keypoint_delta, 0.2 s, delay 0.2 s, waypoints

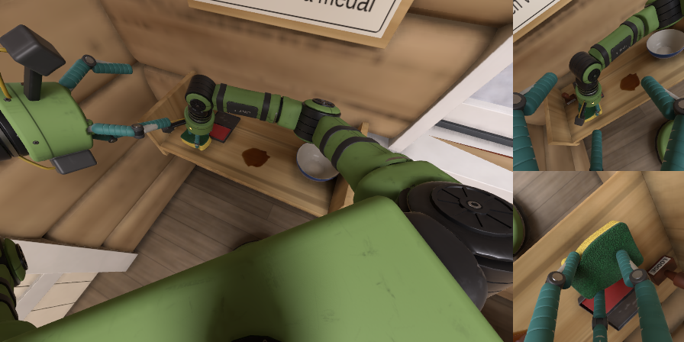R -208 488 408, -34 92 19, -80 -39 45, 51. L -184 206 235, 55 45 71, 80 -5 -59, 102. Camera 546, 0 88 48, 100 0 0

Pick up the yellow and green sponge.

R558502470499498504520502520 L500500500500501501500500500
